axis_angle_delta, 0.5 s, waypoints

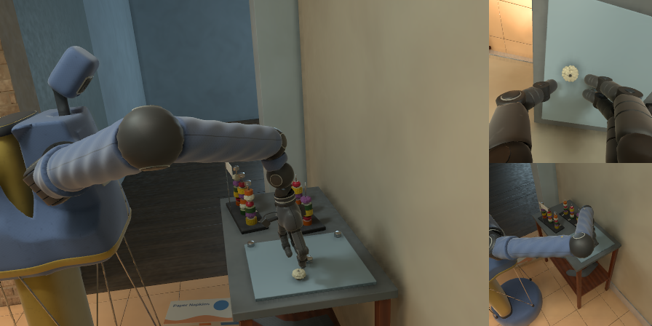R 742 -324 93, 13 2 -99, -16 99 0, 47, tips 0 -36 177, 15 34 178, -15 34 178. Base. Camera 555 -1371 736, 5 95 -31, 99 -9 -9

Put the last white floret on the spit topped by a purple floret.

position: 0.0 -0.3 -0.2; rotation: -0.73 -0.69 -0.02 0.6; gripper: 4.8; thumb: 0.0 0.0 0.0; index: 0.0 0.0 0.0; middle: 0.0 0.0 0.0
base: 0.0 0.0 0.0
